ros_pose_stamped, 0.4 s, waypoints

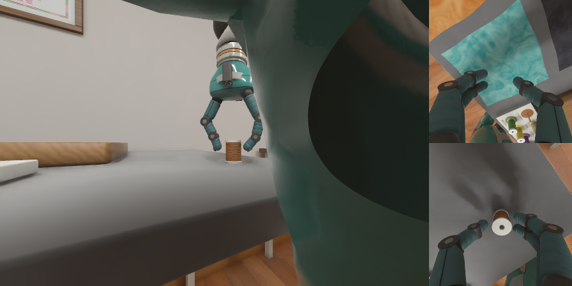R 331 -274 39, -1 0 -100, -87 -49 1, 43, tips 0 -31 146, 12 30 146, -12 30 146. L 549 456 121, 1 -1 -100, 63 -78 1, 43, tips 0 31 145, 12 -30 146, -12 -30 147. Base. Head -43 0. Camera 150 -61 39, 74 -68 0, -68 -74 0
right_pose: {position: {x: 0.3306, y: -0.2743, z: 0.0392}, orientation: {x: 0.863, y: -0.506, z: -0.005, w: 0.003}}
right_gripper: {position: 0.0434}
right_thumb: {thumb_x: 0.0000, thumb_y: -0.0306, thumb_z: 0.1457}
right_index: {index_x: 0.0115, index_y: 0.0301, index_z: 0.1465}
right_middle: {middle_x: -0.0115, middle_y: 0.0298, middle_z: 0.1464}
left_pose: {position: {x: 0.5488, y: 0.4563, z: 0.1212}, orientation: {x: 0.942, y: 0.335, z: 0.002, w: 0.004}}
left_gripper: {position: 0.0434}
left_thumb: {thumb_x: 0.0000, thumb_y: 0.0306, thumb_z: 0.1453}
left_index: {index_x: 0.0115, index_y: -0.0299, index_z: 0.1465}
left_middle: {middle_x: -0.0115, middle_y: -0.0298, middle_z: 0.1467}
base: {forward: 0.0000, left: 0.0000, turn_left: 0.000}
head: {pan: -0.743, tilt: -0.001}

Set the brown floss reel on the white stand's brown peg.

right_pose: {position: {x: 0.3306, y: -0.2739, z: 0.0371}, orientation: {x: 0.863, y: -0.505, z: -0.005, w: 0.002}}
right_gripper: {position: 0.0336}
right_thumb: {thumb_x: 0.0000, thumb_y: -0.0256, thumb_z: 0.1457}
right_index: {index_x: 0.0115, index_y: 0.0251, index_z: 0.1465}
right_middle: {middle_x: -0.0115, middle_y: 0.0248, middle_z: 0.1464}
left_gripper: {position: 0.0437}
left_thumb: {thumb_x: 0.0000, thumb_y: 0.0305, thumb_z: 0.1453}
left_index: {index_x: 0.0115, index_y: -0.0300, index_z: 0.1464}
left_middle: {middle_x: -0.0115, middle_y: -0.0299, middle_z: 0.1466}
